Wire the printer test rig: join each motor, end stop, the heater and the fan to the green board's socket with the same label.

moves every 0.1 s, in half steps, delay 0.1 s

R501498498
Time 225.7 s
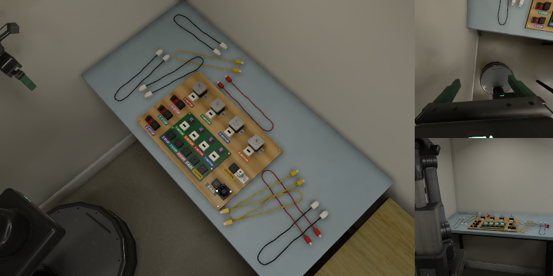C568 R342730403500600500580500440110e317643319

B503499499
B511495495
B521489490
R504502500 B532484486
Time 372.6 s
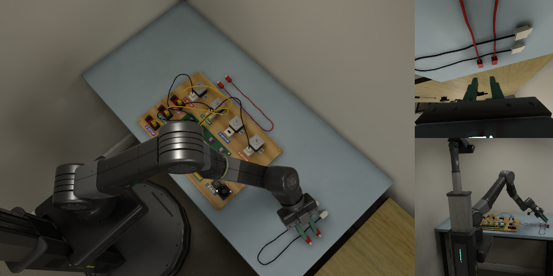C568 R560792286539571442587493550027e474684323

R499532496
R498520499
R498506499500500500500
hold
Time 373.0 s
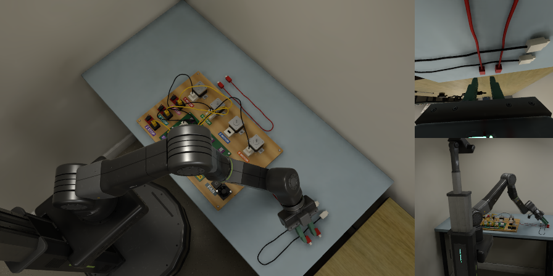C568 R561798285537570439586500552027e478690323

hold
R497516497
R498530493500498500500
R498530493
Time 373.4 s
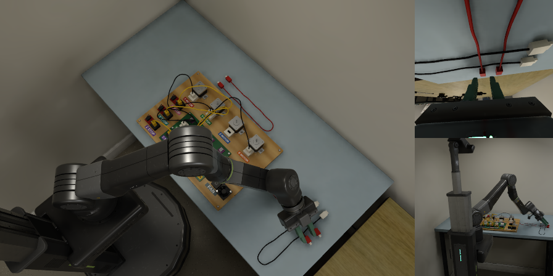C568 R561800284537570439586500552027e479691323

R499516496
R498506499
hold
R497498501
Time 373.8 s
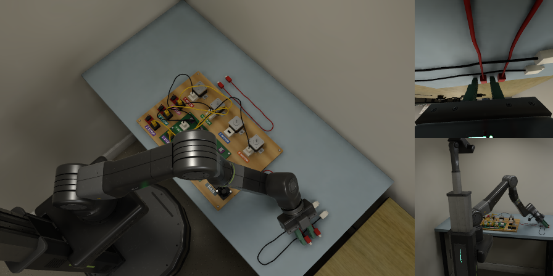C568 R561804283537570439585500553027e481694322

R497498501499500497473
hold
R498498499500500500500
hold
hold
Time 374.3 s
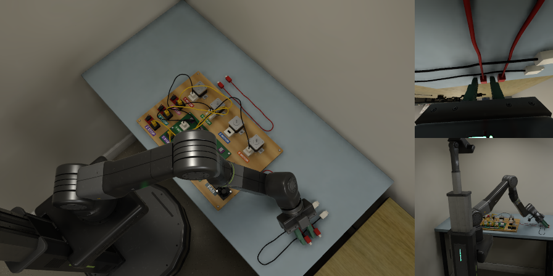C568 R561804283538569439585500553021e481694322

hold
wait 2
R496476501501502496500
R495456502503504492500
R494452504508514484500
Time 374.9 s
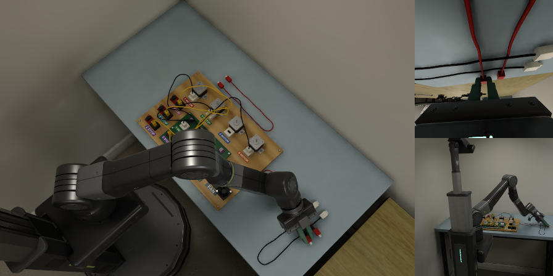C568 R561801283539569439586498552013e480693322

R493460506514526473500
R490462511519534466500
R486458516522538463500
R480458520525538462500
